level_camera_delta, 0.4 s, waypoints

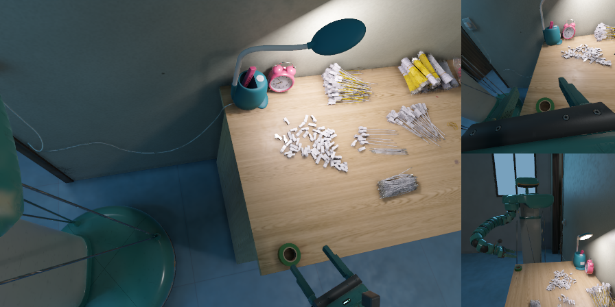R 256 701 23, -42 39 82, 89 0 46, 80. Camera 842, 9 92 37, 100 -10 0

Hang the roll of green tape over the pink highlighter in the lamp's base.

R500578500
